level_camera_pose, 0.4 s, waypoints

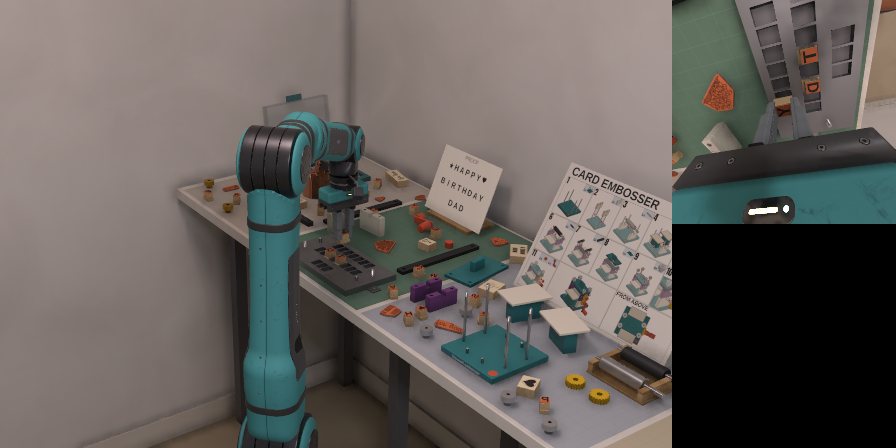R 22 1046 2253, 0 100 -1, -82 0 -57, 19. Camera 1904, 0 41 91, 100 0 0
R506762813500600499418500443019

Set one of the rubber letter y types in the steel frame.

R506765813500600500419501442000
